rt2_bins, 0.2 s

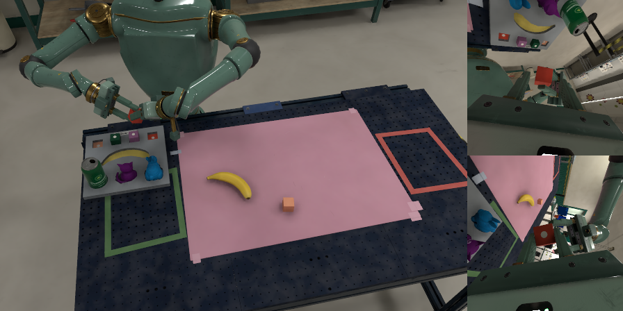R 495 -23 247, 27 91 -31, -29 39 88, 35. L 525 22 265, -30 -72 -62, 56 -67 50, 58. Base. Camera 1405 399 1170, -63 -6 -77, -9 100 -1

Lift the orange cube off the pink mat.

0 120 124 121 123 147 119 197 136 150 135 134 120 128 120 128 128 128
